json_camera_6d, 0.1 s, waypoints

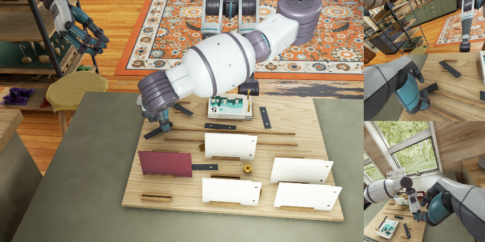R -235 -230 963, 80 48 36, -11 71 -70, 16, tips 21 40 153, 30 76 154, 6 77 155. L -72 11 1043, 15 69 71, 57 53 -63, 13, tips 24 -35 134, 26 -82 135, 9 -55 93. Base. Camera 772, -5 -71 -70
{"right": {"position": [-0.235, -0.230, 0.963], "rotation": [0.595, -0.513, -0.618, -0.113, 0.708, -0.697], "gripper": 0.016, "thumb": [0.021, 0.040, 0.153], "index": [0.030, 0.076, 0.154], "middle": [0.006, 0.077, 0.155]}, "left": {"position": [-0.072, 0.011, 1.043], "rotation": [0.810, -0.496, 0.312, 0.567, 0.525, -0.635], "gripper": 0.013, "thumb": [0.024, -0.035, 0.134], "index": [0.026, -0.082, 0.135], "middle": [0.009, -0.055, 0.093]}, "base": [0.000, 0.000, 0.000]}

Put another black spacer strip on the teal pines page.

{"right": {"position": [-0.235, -0.230, 0.962], "rotation": [0.595, -0.513, -0.618, -0.113, 0.709, -0.697], "gripper": 0.016, "thumb": [0.021, 0.039, 0.153], "index": [0.030, 0.076, 0.154], "middle": [0.006, 0.077, 0.155]}, "left": {"position": [-0.070, 0.025, 1.056], "rotation": [0.810, -0.496, 0.313, 0.567, 0.526, -0.634], "gripper": 0.014, "thumb": [0.025, -0.034, 0.134], "index": [0.026, -0.082, 0.135], "middle": [0.009, -0.054, 0.092]}, "base": [0.001, 0.000, 0.000]}
